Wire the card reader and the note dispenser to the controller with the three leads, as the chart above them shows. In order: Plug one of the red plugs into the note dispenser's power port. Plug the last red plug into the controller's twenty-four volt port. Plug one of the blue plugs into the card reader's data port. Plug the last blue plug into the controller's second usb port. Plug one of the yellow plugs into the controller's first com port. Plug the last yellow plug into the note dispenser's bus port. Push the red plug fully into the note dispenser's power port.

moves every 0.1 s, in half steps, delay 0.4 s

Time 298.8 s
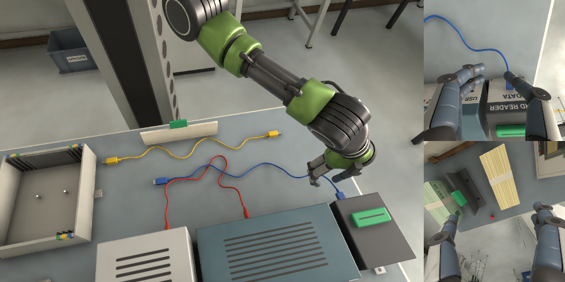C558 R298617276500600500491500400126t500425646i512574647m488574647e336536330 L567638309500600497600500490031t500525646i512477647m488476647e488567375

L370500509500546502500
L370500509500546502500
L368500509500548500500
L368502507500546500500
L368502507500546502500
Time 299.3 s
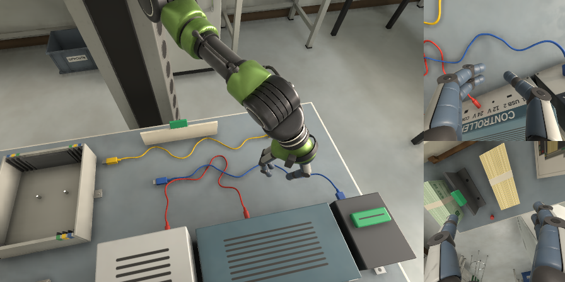C558 R298618275500600500491500400126t500425646i512574647m488574647e336536330 L541637311500600498591500458031t500525646i512477647m488476647e475567389

L370502509502546502500
L370500509502548502500
L368500507500548502500
L368502509500548502500
L372510508500546502500
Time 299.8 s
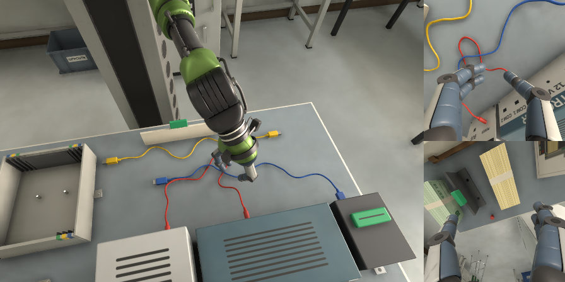C558 R298618276500600500491500400126t500425646i512574647m488574647e336536330 L509637313500600499568499427031t500525646i512477647m488476647e474563408

L382526509500546502500
L402538506500540502500
L429542505500532502500
L457532503500520502500
L479520503
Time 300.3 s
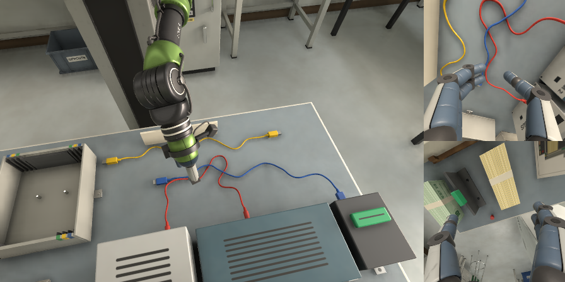C558 R298618276500600500491500400126t500425646i512574647m488574647e336536330 L481638314501600500538500407031t500525646i512477647m488476647e486562414

L494508501500504502500
hold
hold
hold
hold
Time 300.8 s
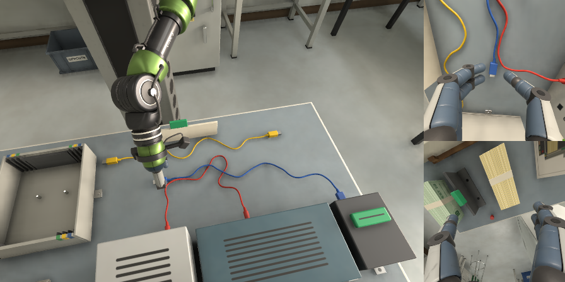C558 R298618275500600500491500400126t500425646i512574647m488574647e336536330 L468645315501600500520500402031t500525646i512477647m488476647e490562411

L500498502
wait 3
L494512501t500497499i500502499m500502499
L488526500502502500500t500492498i500505499m500506499
L482540500502504500500t500496499i500502500m500503499
L482546498500506502500t500493498i500505499m500506499
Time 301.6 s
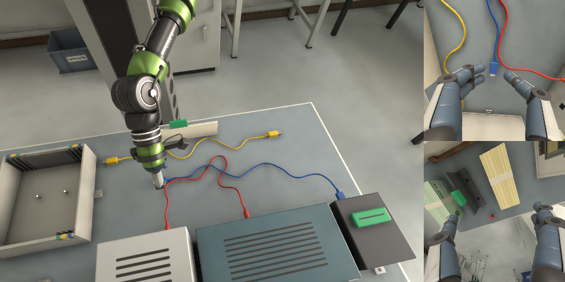C558 R298618275500600500491500400126t500425646i512574647m488574647e336536330 L468645315500600500520500402031t500525646i512477647m488476647e490563411

L492544501t500503501i500499501m500499501
L502534502m500498501
L511520505500500500500
L517510506
hold
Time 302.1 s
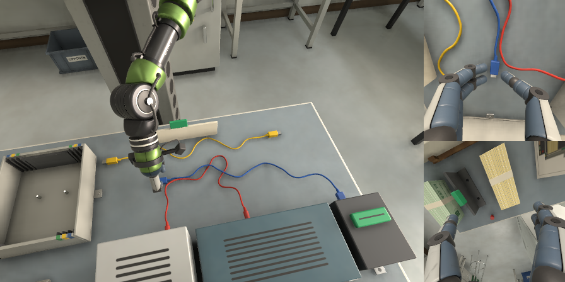C558 R298618275500600500491500400126t500425646i512574647m488574647e336536330 L465651315500600501518501402022t500519644i512480646m488480646e490564407

L510502503i500499500
hold
hold
Li500499500m500499500
Lt500501501i500499500
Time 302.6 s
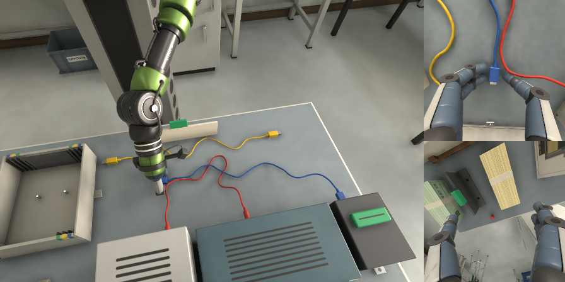C558 R298618276500600500491500400126t500425646i512574647m488574647e336536330 L466655315500600500517500401026t500522645i512479647m488479647e489564407

hold
Lt500502501i500499500
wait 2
L503500504i500501500
L505498505
L505500505t500503500
L504502502500498500500t500502500
L504504502
Lt500501500
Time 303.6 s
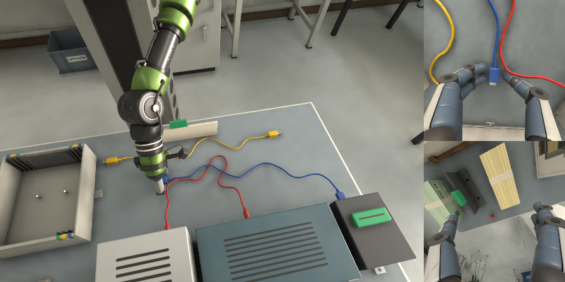C558 R297618276500600500491500400126t500425646i512574647m488574647e336536330 L467655315500600500517500401027t500522646i512478647m488478647e489564407

hold
hold
L502502502t500496500i500505500m500505500
hold
Lt500495500
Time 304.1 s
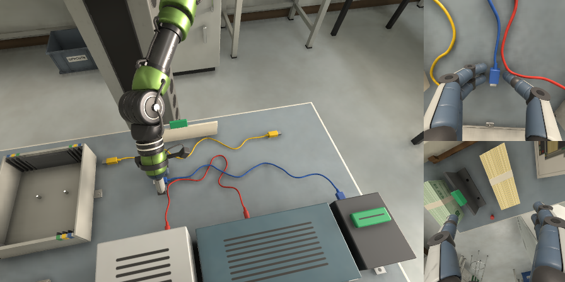C558 R297618276500600500491500400126t500425646i512574647m488574647e336536330 L467655315500600500517500402028t500524645i512479646m488478646e489564407

Lt500495500i500505500m500505500
Lt500495500i500505500m500505500
Lt500495500i500505500m500505500
Lt500501500i500501500m500502500
Lt500493497i500506498m500506498
L500492502500498500500t500486494i500511496m500511496
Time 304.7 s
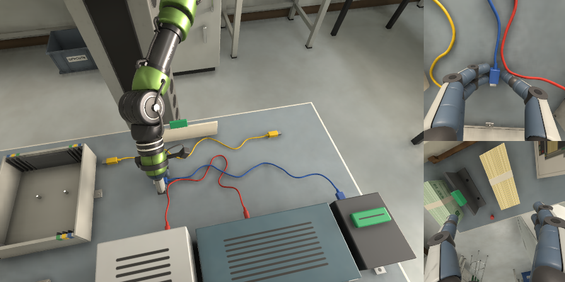C558 R298618275500600500491500400126t500425646i512574647m488574647e336536330 L467655315500600500518500402017t500519645i512485647m488484647e489564407

L496474501500494500500t500480492i500515494m500515494
L506446499500482500500
L527424497502466500500
L559420496502452500500
L592432494502442500500
L616454493502436500500
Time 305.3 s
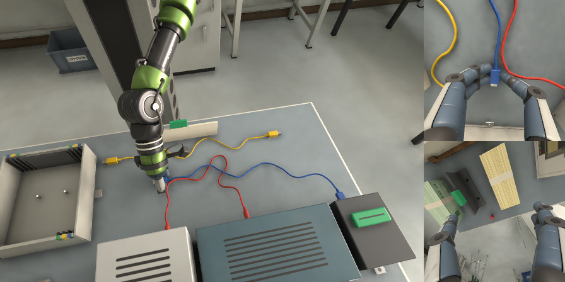C558 R298618275500600500491500400126t500425646i512574647m488574647e336536330 L467653315500600500520500402012t500516645i512487647m488487646e489563408

L630474491502436500500
L634488489502436500500
L636494489502438498500
L636498489502438498500
L637500487500438498500
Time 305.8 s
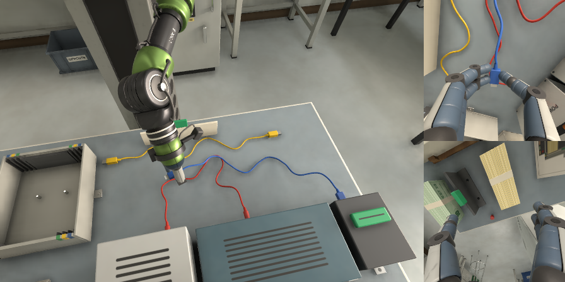C558 R298618276500600500491500400126t500425646i512574647m488574647e336536330 L480639314499600501551501414012t500516645i512487647m488487646e485563411

L637502487500438498500
L639504488500438498500
L637510487502438500500
L631518485502438500500
L614524472502440500500
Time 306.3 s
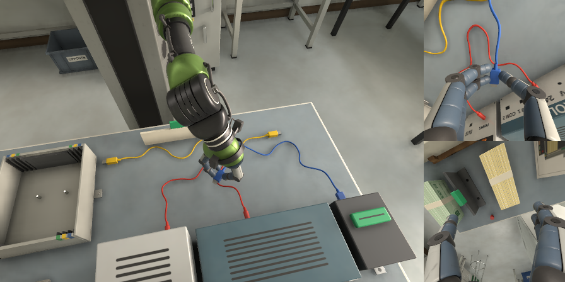C558 R298618275500600500491500400126t500425646i512574647m488574647e336536330 L512638311497600501587503451012t500516645i512487647m488487646e475566399

L588526457500446498500
L559522445500454498500
L533518446500464498500
L516512458500474498500
Lt500485494i500512495m500512495
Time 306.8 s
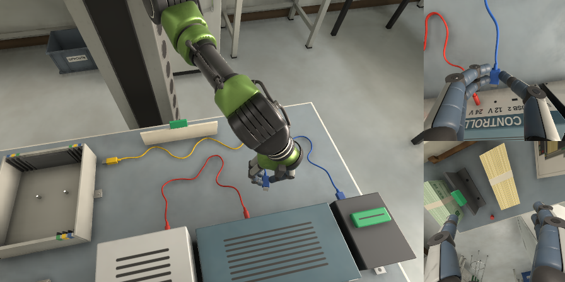C558 R298618275500600500491500400126t500425646i512574647m488574647e336536330 L537640307495600500600505491012t500516645i512487647m488487646e480567382

L503500492t500488496i500510496m500510496
hold
hold
hold
hold
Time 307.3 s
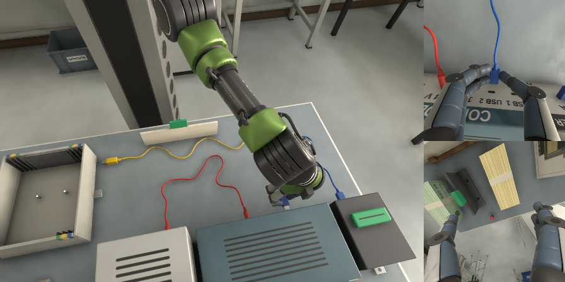C558 R298618275500600500491500400126t500425646i512574647m488574647e336536330 L546644297496600499598504517012t500516645i512487647m488486646e489566367

hold
hold
hold
L499500504
hold
hold
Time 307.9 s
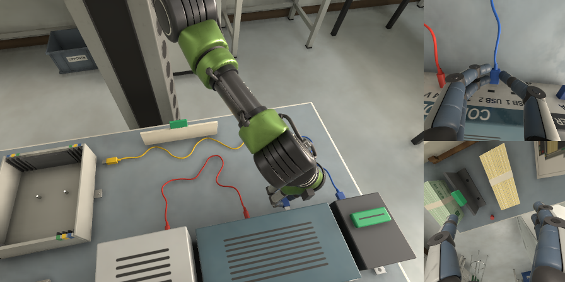C558 R298618275500600500491500400126t500425646i512574647m488574647e336536330 L546644297497600499598503518013t500516645i512487647m488486646e489566367

L500500502
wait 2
L498498498
L499498494500502500500
L497496492498504500500
L499498492
L499498492
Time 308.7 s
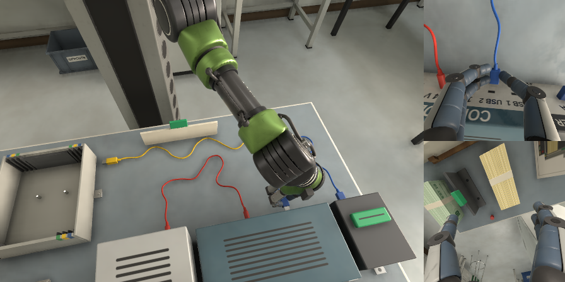C558 R298618275500600500491500400126t500425646i512574647m488574647e336536330 L545645297497600499598503518013t500516645i512487647m488486646e489566367

L501498492
L502498488
L504498486
L504500486
L504500486
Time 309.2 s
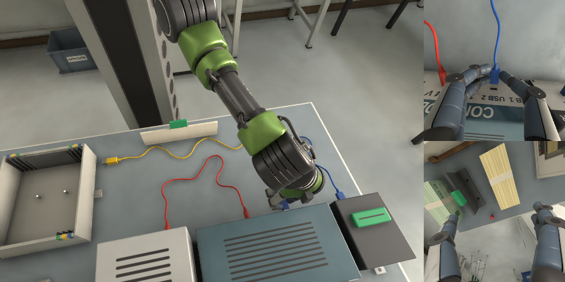C558 R298618275500600500491500400126t500425646i512574647m488574647e336536330 L545644295497600499599503516013t500516645i512487647m488486646e489566366

L504498486t500485494i500512496m500511496
L504498484t500484493i500513495m500512496
L504498482t500482492i500515494m500513495
L505498480
hold
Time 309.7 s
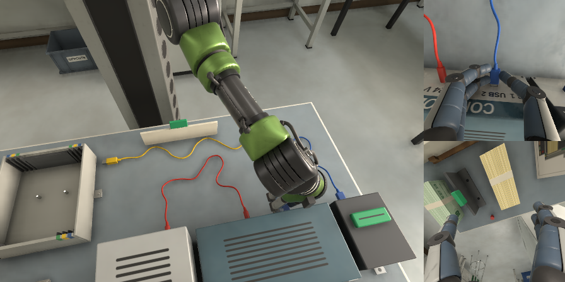C558 R298617276500600500491500400126t500425646i512574647m488574647e336536330 L546644293497600499599504516013t500516645i512486647m488487646e491565364

hold
hold
hold
hold
L501500492
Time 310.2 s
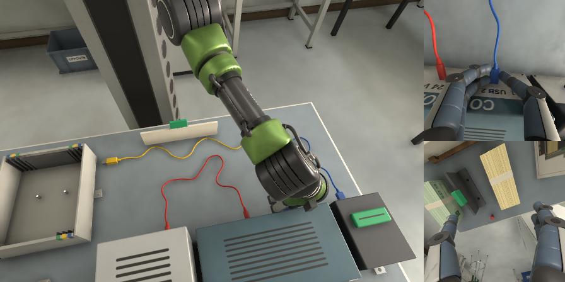C558 R298617276500600500491500400126t500425646i512574647m488574647e336536330 L546644291497600500599504516012t500516645i512486647m488486647e491565362

L500498498
L500498502
L499500506
L499500506
hold
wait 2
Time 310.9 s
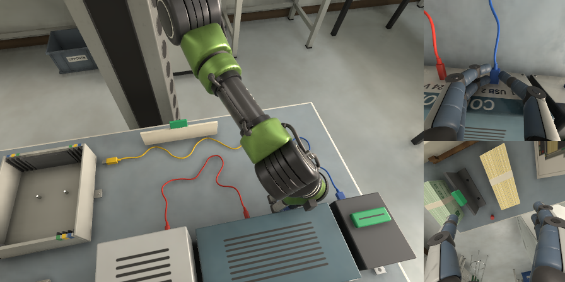C558 R298617275500600500491500400126t500425646i512574647m488574647e336536330 L546644292497600499599503516012t500516645i512486647m488486647e491565363

hold
Lt500491496i500508497m500507497
Lt500501500i500501500m500501500
Lt500502500i500499500m500499500
Lt500502500i500497500m500497500
Lt500503500i500496500m500496500
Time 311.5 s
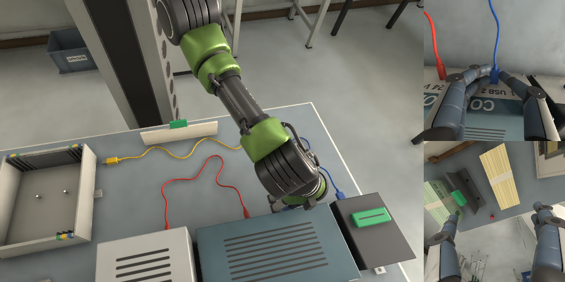C558 R298618275500600500491500400126t500425646i512574647m488574647e336536330 L546644292497600499599503516012t500516645i512486647m488486647e491565363

Lt500507500i500491500m500491500
Lt500507501m500493500
Lt500504501
hold
hold
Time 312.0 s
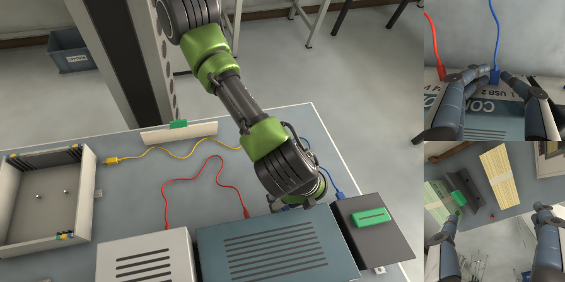C558 R298618275500600500491500400126t500425646i512574647m488574647e336536330 L546644292497600499599504516022t500521645i512482647m488482647e490565364

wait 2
L499488508
L498472518500498500500
L500462532500484498500
L504466549500462498500
L508478564500444498500
